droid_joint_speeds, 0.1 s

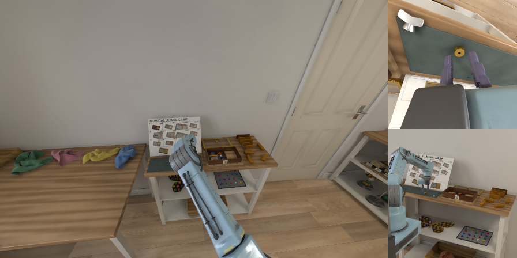R joints -31 68 -41 65 24 72 118, 703 142 842, 0 1 -100, -51 86 0, 29. Torso joints 525. Base. Camera 29 176 1536, 85 -8 -52, -10 -100 0

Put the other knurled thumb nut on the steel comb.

[0.01, 0.05, 0.01, -0.01, 0.04, -0.04, 0.01, 0.60, -0.001, 0.000, 0.000, 0.00]
